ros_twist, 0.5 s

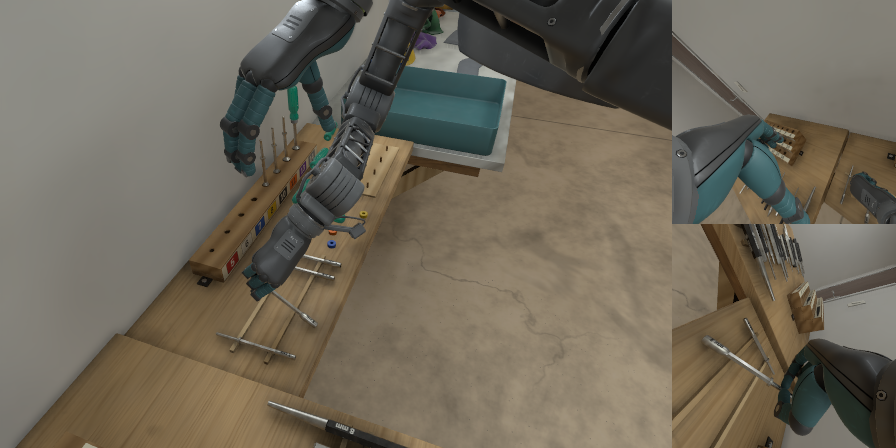R 521 -133 78, 32 -52 -79, 85 53 -1, 0, tips 18 37 106, 19 53 108, 7 45 63, -10 42 56. L 515 -7 422, 0 0 -100, -100 0 0, 96, tips 15 12 123, 21 -106 124, 4 -106 125, -13 -107 122. Base. Camera 733 369 667, -46 -60 -65, -79 61 0

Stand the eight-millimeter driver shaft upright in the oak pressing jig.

right_twist: {linear: {x: -0.067, y: 0.103, z: 0.105}, angular: {x: -0.96, y: -0.61, z: 0.00}}
right_gripper: {position: 0.000}
right_thumb: {thumb_x: 0.000, thumb_y: 0.000, thumb_z: 0.000}
right_index: {index_x: 0.000, index_y: 0.000, index_z: 0.000}
right_middle: {middle_x: 0.000, middle_y: 0.000, middle_z: 0.000}
right_ring: {ring_x: 0.000, ring_y: 0.000, ring_z: 0.000}
left_twist: {linear: {x: 0.000, y: 0.000, z: 0.000}, angular: {x: 0.00, y: 0.00, z: 0.00}}
left_gripper: {position: 0.096}
left_thumb: {thumb_x: 0.000, thumb_y: 0.000, thumb_z: 0.000}
left_index: {index_x: 0.000, index_y: 0.000, index_z: 0.000}
left_middle: {middle_x: 0.000, middle_y: 0.000, middle_z: 0.000}
left_ring: {ring_x: 0.000, ring_y: 0.000, ring_z: 0.000}
cmd_vel: {linear: {x: 0.000, y: 0.000}, angular: {z: 0.000}}
